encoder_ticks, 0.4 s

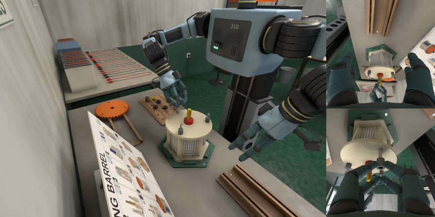R joints 69 27 -79 104 -81 75 37, 348 50 196, -33 45 -83, -81 -59 0, 11, tips 19 -13 131, 19 14 131, -19 7 127, -19 -6 127. L joints 84 120 -94 137 -73 68 28, 283 335 206, 12 -41 -91, 96 28 0, 112, tips 19 66 131, 19 -66 131, -19 -66 131, -19 66 131. Torso joints 736. Base. Camera 648 552 538, -34 -77 -54, -91 41 -1
2838,2355,1149,3236,1128,2897,2464,11,19,-13,131,19,14,131,-19,7,127,-19,-6,127,3003,3409,979,3609,1220,2824,2371,112,19,66,131,19,-66,131,-19,-66,131,-19,66,131,736,0,0,2048

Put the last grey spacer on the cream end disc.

2816,2354,1131,3223,1108,2878,2445,0,19,-3,127,19,-3,124,-19,0,124,-19,1,124,3003,3409,979,3609,1220,2824,2371,112,18,66,131,19,-65,130,-19,-66,131,-19,65,131,736,0,0,2048
